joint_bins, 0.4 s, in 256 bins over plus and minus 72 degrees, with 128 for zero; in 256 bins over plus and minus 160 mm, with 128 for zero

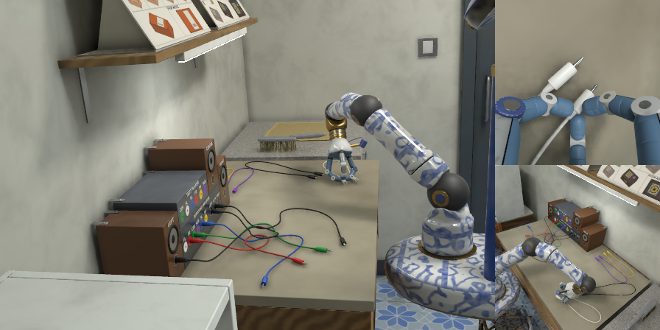R joints 21 48 -43 72 36 105 -114, 410 -268 7, -18 51 -84, 67 69 27, 10, tips 0 -14 133, 13 7 132, -9 6 133. Torso joints 381. Base. Camera 28 1589 687, 35 -89 -30, -94 -34 -8

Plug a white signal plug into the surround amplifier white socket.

128 128 128 128 128 128 128 0 128 132 127 123 125 126 128 128 125 128 128 128 128
